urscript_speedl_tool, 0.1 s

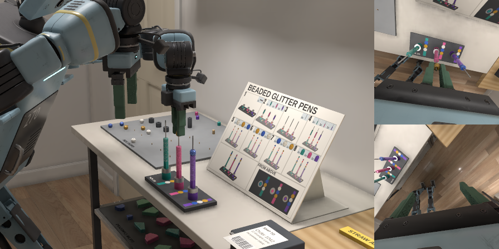R -132 321 1177, 0 100 0, -11 0 -99, 110. L -23 468 1458, 0 100 0, 48 0 -88, 15. Base. Camera 1454, 0 30 96, 100 0 0

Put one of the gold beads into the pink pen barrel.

speedl(in_tool([0.000, 0.000, 0.000, 0.00, 0.00, 0.00]), a=5) # right
rq_move(0) # right
speedl(in_tool([0.002, 0.004, 0.080, 0.00, 0.00, 0.00]), a=5) # left
rq_move(226) # left
set_base([0.000, 0.000, 0.00])
